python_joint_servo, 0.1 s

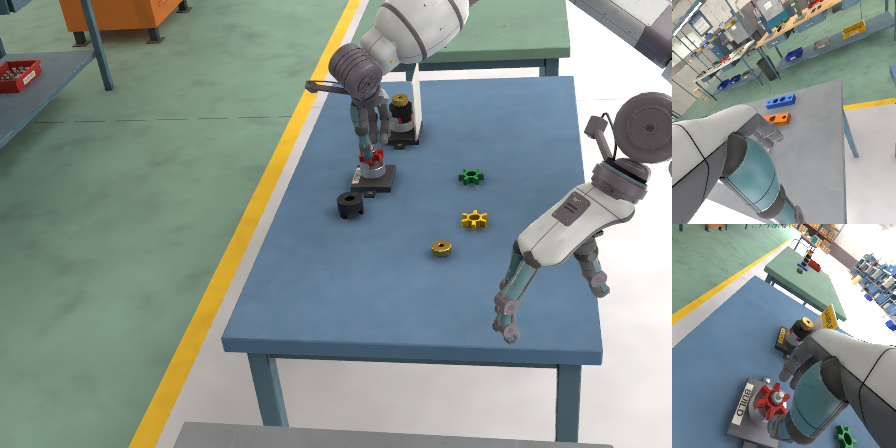R joints 4 130 7 86 -76 93 -41, 647 -685 957, 1 1 -100, -67 -74 -1, 52, tips 21 20 153, 30 94 155, 6 92 155. L joints 134 44 -66 103 70 -97 53, 782 166 1139, 0 0 -100, -100 0 0, 119, tips 22 14 152, 30 -130 154, 6 -130 154. Torso joints 283. Base. Camera 1309 885 1845, -28 -80 -54, -91 40 -11
right.servo_j([0.074, 2.274, 0.128, 1.503, -1.324, 1.626, -0.719])
right.gripper.move(0.052)
right.move_thumb(0.021, 0.020, 0.153)
right.move_index(0.030, 0.094, 0.155)
right.move_middle(0.006, 0.092, 0.155)
left.servo_j([2.336, 0.768, -1.157, 1.797, 1.230, -1.690, 0.933])
left.gripper.move(0.119)
left.move_thumb(0.022, 0.014, 0.152)
left.move_index(0.030, -0.130, 0.154)
left.move_middle(0.006, -0.130, 0.154)
torso.move(0.283)
base.move(0.000, 0.000, 0.000)

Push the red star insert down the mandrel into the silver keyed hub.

right.servo_j([0.075, 2.276, 0.128, 1.502, -1.323, 1.629, -0.722])
right.gripper.move(0.060)
right.move_thumb(0.021, 0.018, 0.153)
right.move_index(0.030, 0.098, 0.154)
right.move_middle(0.006, 0.097, 0.155)
